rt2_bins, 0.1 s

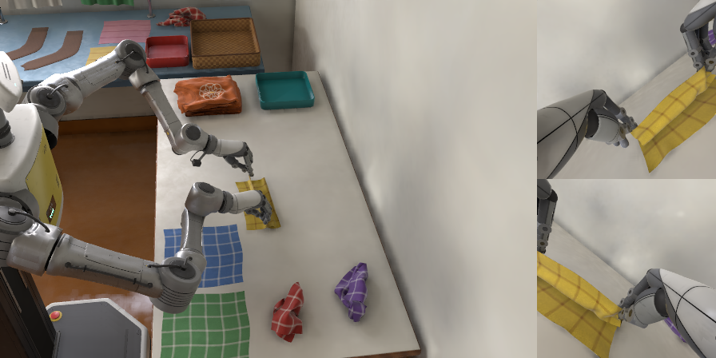R 692 90 51, 42 6 -91, 89 14 42, 0, tips 18 48 134, 26 56 136, 6 50 135, -11 52 132. L 666 303 51, 42 -2 -91, -90 6 -42, 0, tips 21 -62 129, 31 -62 138, 5 -40 129, -11 -51 131. Base. Camera 537 -1078 1288, 11 73 -68, 99 -13 2

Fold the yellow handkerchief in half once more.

0 122 128 124 129 122 128 255 128 128 128 128 128 128 128 128 128 128 128 128 122 128 123 128 122 128 255 128 128 128 128 128 128 128 128 128 128 128 128 128 128 128
